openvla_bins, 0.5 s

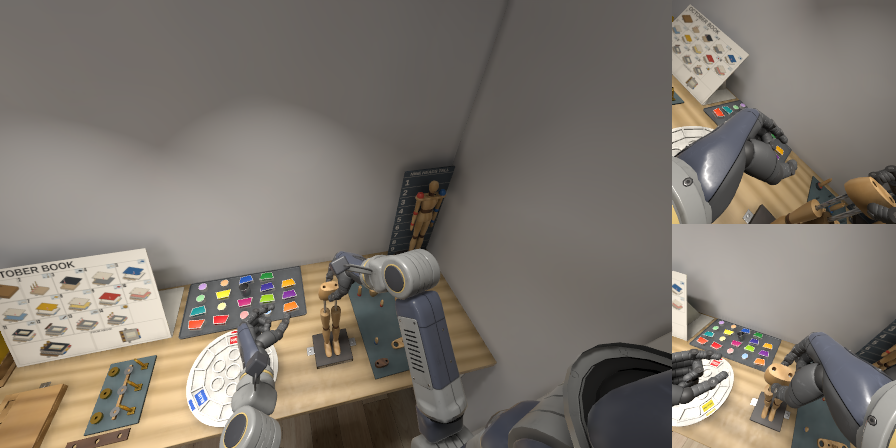R -12 146 591, -44 72 54, -20 -67 72, 14, tips 15 26 124, 15 65 125, 6 45 63, -10 42 56, -22 42 51. L -134 204 595, 44 -32 84, 88 32 -34, 17, tips 15 -24 124, 15 -69 126, 6 -43 75, -10 -40 66, -22 -39 60. Base. Camera 1634, 0 -73 -69

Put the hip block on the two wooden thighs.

128 164 162 125 118 138 1 128 128 128 128 128 128 128 128 128 128 128 128 128 128 128 128 128 128 128 128 128 45 128 128 128 128 128 128 128 128 128 128 128 128 128 128 128 128 128 128
